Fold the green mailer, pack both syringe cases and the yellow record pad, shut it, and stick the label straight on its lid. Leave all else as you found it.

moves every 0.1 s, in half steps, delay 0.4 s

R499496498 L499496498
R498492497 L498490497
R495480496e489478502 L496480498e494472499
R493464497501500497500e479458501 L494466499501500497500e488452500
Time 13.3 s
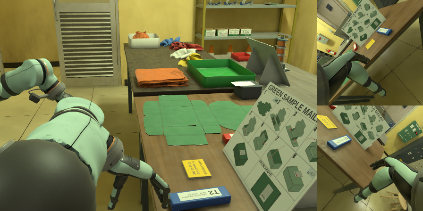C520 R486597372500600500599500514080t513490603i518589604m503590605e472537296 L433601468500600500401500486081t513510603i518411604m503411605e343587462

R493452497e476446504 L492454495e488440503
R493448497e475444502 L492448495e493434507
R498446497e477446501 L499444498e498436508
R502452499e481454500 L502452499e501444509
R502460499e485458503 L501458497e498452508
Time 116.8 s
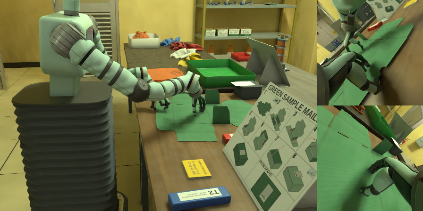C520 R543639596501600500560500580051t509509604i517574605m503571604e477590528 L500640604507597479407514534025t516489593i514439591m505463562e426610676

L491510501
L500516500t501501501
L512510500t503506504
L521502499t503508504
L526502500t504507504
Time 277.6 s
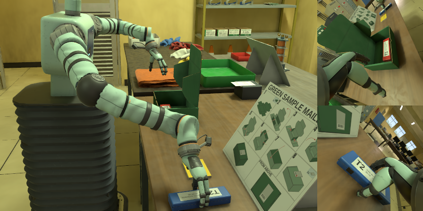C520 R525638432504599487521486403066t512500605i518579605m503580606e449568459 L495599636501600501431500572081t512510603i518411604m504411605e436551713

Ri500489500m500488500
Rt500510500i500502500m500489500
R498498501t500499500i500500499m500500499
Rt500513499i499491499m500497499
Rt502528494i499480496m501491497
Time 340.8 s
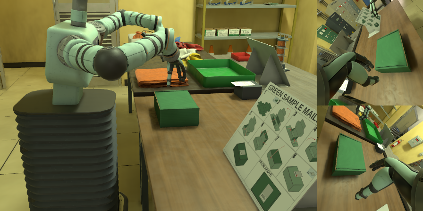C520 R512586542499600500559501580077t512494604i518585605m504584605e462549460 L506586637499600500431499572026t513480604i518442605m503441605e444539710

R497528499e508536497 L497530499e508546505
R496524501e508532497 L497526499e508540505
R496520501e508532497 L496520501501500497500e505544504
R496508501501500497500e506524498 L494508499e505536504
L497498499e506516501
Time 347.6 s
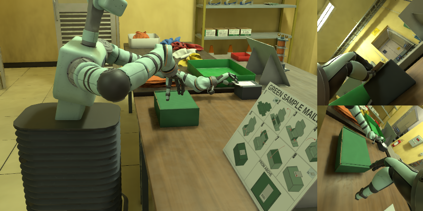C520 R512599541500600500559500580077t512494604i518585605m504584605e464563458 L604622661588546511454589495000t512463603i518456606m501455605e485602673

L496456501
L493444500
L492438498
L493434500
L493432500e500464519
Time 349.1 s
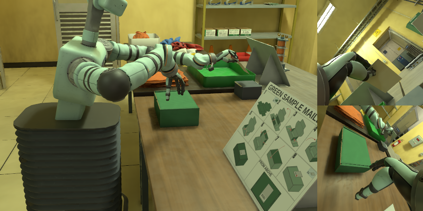C520 R512599541500600500559500580077t512494604i518585605m504584605e464563458 L601591661588547511453588495000t513463603i517456606m502456605e483587685

R494454499e498468504 L494450502501500497500e492512462
R496446501501500497500e499462506 L492444503e493500457
R496446501e499462506 L494444502e495488456
R497456499e500466507 L497456499t504473483i498526484e496480457
R500462500e500468507 L499462498e497474459
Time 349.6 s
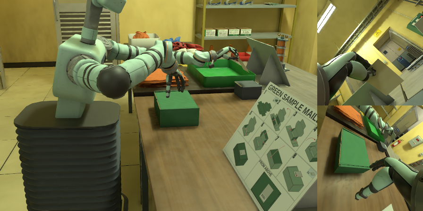C520 R512595541500600500559500580077t512494604i518585605m504584605e463561458 L601585661588547510454588494000t513463603i517456606m502456605e482589684

R500460500e500466507 L498462501e497472459
R498462501e500466507 L498462501e497468459
R498464501500500500500e500468507 L496464501e499466458
R498462501e500468507 L496462501e499464455
R498464501e500468507 L497466499e500460452
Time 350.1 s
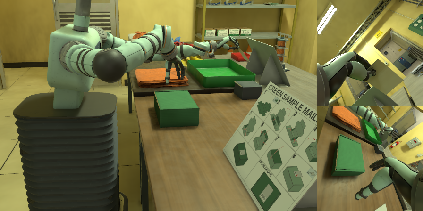C520 R511582541501600500559499580077t512494604i518585605m504584605e461550459 L601572661588546510454589495000t512463603i517457605m503456605e480584674

R500474500498500501500e500470507 L497478499499500503500e500462445
Re503484505 L497492499e502478451
R500498500500500500500 L497500499e503496475
L498500501e505502492
hold
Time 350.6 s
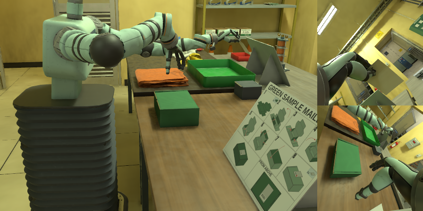C520 R511572541501600500559499581077t512494604i518585605m504584605e460540460 L601563661588546510454589495000t512463603i517457605m503456605e479575663

hold
hold
Le502494506
Le501488516
Le501484523
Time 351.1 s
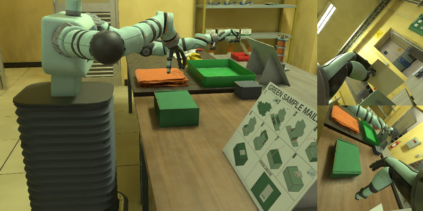C520 R512572541500600500559500581077t512494604i518585605m504584605e460538460 L602564661588547510453588495000t512463603i517457605m503456605e479572657

Le500480526
Le501474528
Le503470527
Le504468524
Le504464521
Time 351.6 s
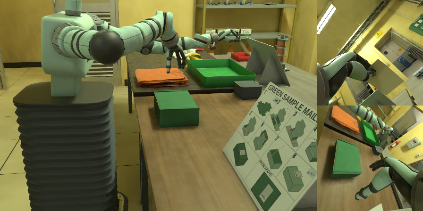C520 R512572541500600500559500581077t512494604i518585605m504584605e460537460 L601563661588547510453588494000t512463603i517457605m503456605e479571661

L496494501e505460516
Le507460510
Le507458507
Lt504473484m502513492e508460502
hold
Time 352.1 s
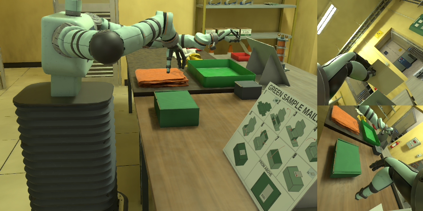C520 R512572541500600500559500581077t512494604i518585605m504584605e460537460 L601563661588547510454588494000t512463603i517457605m503456605e479563668

L496496501
hold
hold
R512532518498482494500
R526568536498466487500t500503500i500497500m500498500
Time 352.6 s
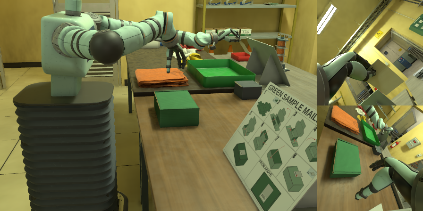C520 R512572541500600500559500581077t512494604i518585605m504584605e460537460 L601563661588547510454588494000t512463603i517457605m503456605e480553671

R536588544500458481500t500508500i500492500m500492500
R542596549499454477500t500512500i500489500m500489500
R544594550497454473500t500511500i500489500m500489500
R543586548495458474500t500511500i500489500m500488500
R528564551495470482500t501503500i500498500m500498500
R511538550497482488500t501516498i500491499m500495499
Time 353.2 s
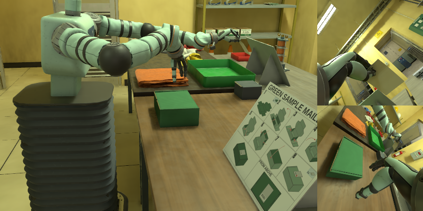C520 R517585548509600500540496592071t512497605i518581606m504582605e466549465 L601563661588547510453588494000t512463603i517457605m503456605e480553671

R502516532498492494500t500502500i500497500m500497500
Rt500504500i500496500m500497500
R497498499t500497500i500501500m500498500
hold
hold
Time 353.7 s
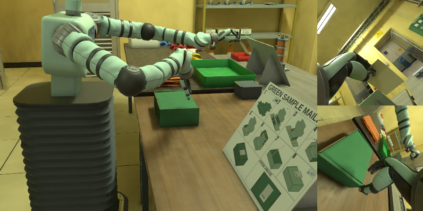C520 R528606561525597503507495600045t513511605i518568606m504570605e474567478 L601563661588547510453588494000t512463603i517457605m503456605e480553671

R498496501t500499500
L494496499
R498496501 L493496500
R498496501
hold
Lt504474485i498526484
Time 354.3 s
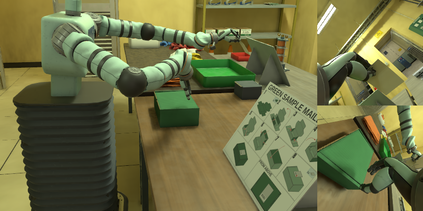C520 R528606563526596503506495600039t513514604i518566605m504566605e475567479 L601563661588547510453588494000t512463603i517457605m503456605e480553671

hold
Le506488494
Le507476493
L494494499e508472490
Le508472487
Le510472486
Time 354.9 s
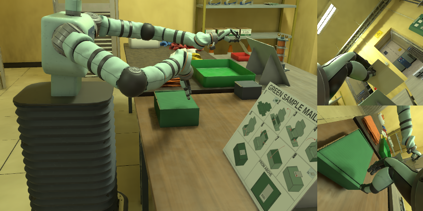C520 R528606563526596503507495600039t513513604i518566605m504566605e475567479 L601564661588547510453588494000t512463603i517457605m503456605e480553672

Le511472483
Le510478482
hold
hold
L496498501
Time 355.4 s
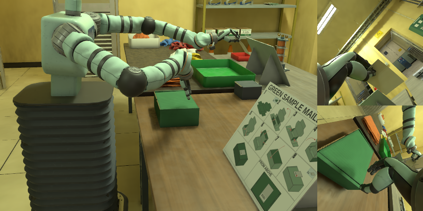C520 R528606563526596503507495600039t513513604i518566605m504566605e475567479 L601563661588547510454588495000t512463603i517457605m503456605e481545671

hold
hold
L468510473
L436524446501500497500e483494540
L417528435e482498538
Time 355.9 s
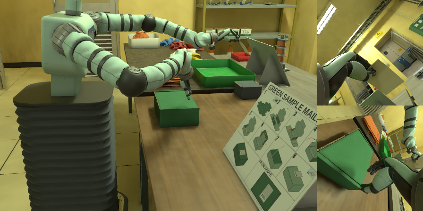C520 R528606563526596503507495600039t513513604i518566605m504566605e475567479 L601563661588547510453588494000t512463603i517457605m503456605e482542670

L407534427499500496500e485512529
L404534426499500496500
L403536427501500497500
L400532431e492536513
L397530433501498497500e493538504
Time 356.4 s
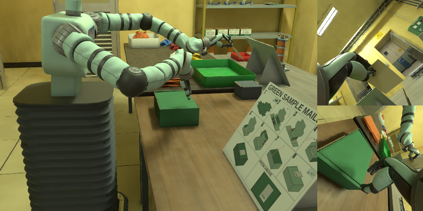C520 R528606563526596503507495600039t513513604i518566605m504566605e475568479 L587569649588546510455589494000t512463603i517457605m503456605e478541677

L397528433e494548499
L396524432e496554491
L396524429e498562482
L400520424501502497500e499568472
L404522422e498576461
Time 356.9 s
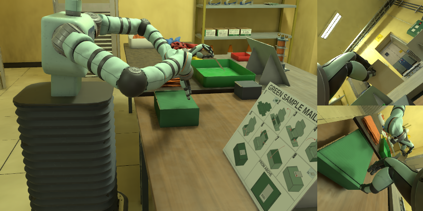C520 R528606563526597503507495600039t513513604i518566605m504566605e475568479 L562578632589544511457590494000t512463603i517457605m503456605e475549683

L407524420e497582447
L409526419501500497500e493584438
L412530419501502497500e487580432
L430536433e484566439
L452538452499502498500
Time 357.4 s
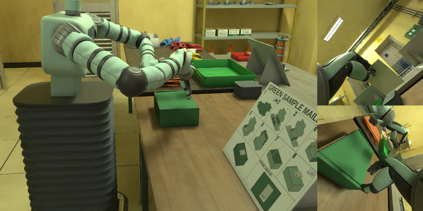C520 R528606563526596503506495600039t513513604i518566605m504566605e475567479 L532586610590543511457590495000t512463603i517457605m503456605e473567677

L474526474
L490512492
Lt504475486i498526483
L498500501
L498498501
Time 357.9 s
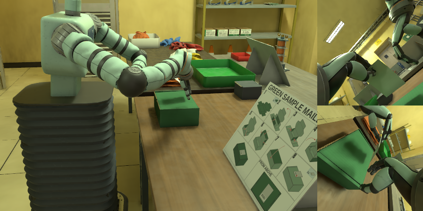C520 R528606563526596503507495600039t513513604i518566605m504566605e475567479 L514595592590542510459591495000t512463603i517457605m503456605e470587661

hold
hold
hold
L499498503
hold
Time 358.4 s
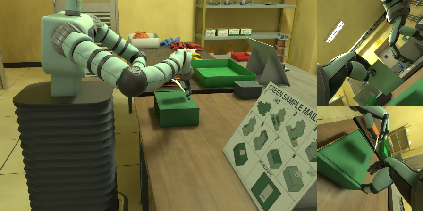C520 R528606563526596503507495600039t513513604i518566605m504566605e475568479 L513597591590542509459591495000t512464603i517458605m503456605e469588660

L499498503
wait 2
L496508501499496498500
L493520497499494498500
L486526497e478528493
L481530500
